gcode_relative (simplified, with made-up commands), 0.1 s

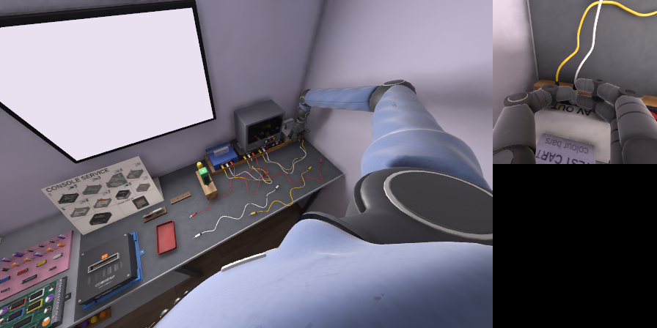R 749 -820 70, 8 -17 -98, -1 98 -17, 2, tips 0 -14 159, 15 9 161, -15 12 161. Base. Head -29 52. Camera 124 -48 926, 54 -29 -79, -48 -88 0

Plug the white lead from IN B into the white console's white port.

G91 G1 X0.0 Y0.0 Z0.0 A0.1 B0.1 C-0.2 S7.9
M100 (thumb) 0.0 -7.5 3.5
M100 (index) 0.0 7.0 1.9
M100 (middle) 0.0 6.5 2.0
